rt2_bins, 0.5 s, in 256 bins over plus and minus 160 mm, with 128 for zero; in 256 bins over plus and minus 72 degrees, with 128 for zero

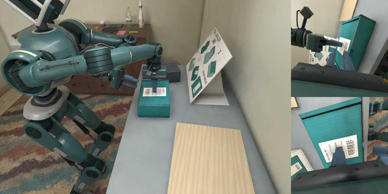R 511 -9 86, 0 0 -100, -100 -3 0, 0. L 416 1 113, 95 -14 -27, -27 -1 -96, 22. Base. Camera 569 -830 632, -10 81 -58, 99 10 -4

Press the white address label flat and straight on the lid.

0 99 127 126 128 128 128 255 128 128 128 128 128 128 205 128 128 128
